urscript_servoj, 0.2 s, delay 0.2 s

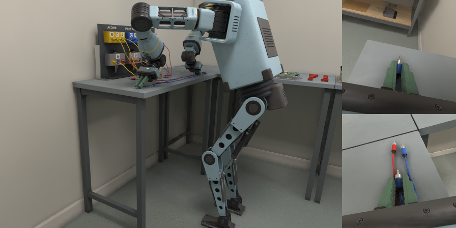R joints 121 19 -138 114 82 -100 4, 384 -296 868, 2 -82 -58, -100 -1 -1, 16. L joints 118 39 -136 117 66 -105 -7, 383 392 865, 0 82 -58, 100 -1 -1, 11. Torso joints 444. Base. Camera -444 1465 1107, 49 -83 -28, -86 -52 3
servoj([2.1154, 0.3330, -2.4157, 1.9826, 1.4250, -1.7434, 0.0702]) # right
rq_move(218) # right
servoj([2.0664, 0.6880, -2.3783, 2.0434, 1.1491, -1.8297, -0.1247]) # left
rq_move(229) # left
set_torso([0.444])
set_base([0.000, 0.000, 0.0000])

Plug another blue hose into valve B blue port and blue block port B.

servoj([2.1129, 0.3352, -2.4159, 1.9830, 1.4251, -1.7373, 0.0657]) # right
rq_move(255) # right
servoj([2.0683, 0.6882, -2.3778, 2.0445, 1.1499, -1.8308, -0.1247]) # left
rq_move(254) # left
